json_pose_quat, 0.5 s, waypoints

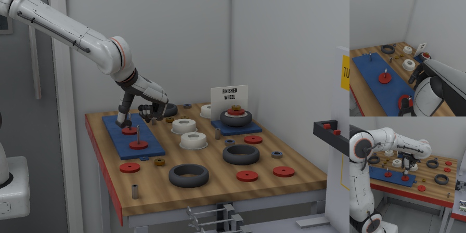R 515 -25 73, -11 26 -96, 91 41 1, 30, tips 23 31 157, 23 102 159, 9 62 104, -14 58 90, -31 57 80. Base. Camera 219 -1579 590, 24 92 -30, 97 -26 -2
{"arm": {"position": [0.515, -0.025, 0.073], "rotation": [0.117, -0.538, -0.831, -0.082], "gripper": 0.030, "thumb": [0.023, 0.031, 0.157], "index": [0.023, 0.102, 0.159], "middle": [0.009, 0.062, 0.104], "ring": [-0.014, 0.058, 0.090], "little": [-0.031, 0.057, 0.080]}, "base": [0.000, 0.000, 0.000]}

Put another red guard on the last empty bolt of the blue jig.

{"arm": {"position": [0.462, -0.171, 0.049], "rotation": [0.119, -0.538, -0.831, -0.077], "thumb": [0.023, 0.030, 0.157], "index": [0.023, 0.103, 0.159], "middle": [0.009, 0.062, 0.105], "ring": [-0.014, 0.058, 0.093], "little": [-0.030, 0.056, 0.084]}}
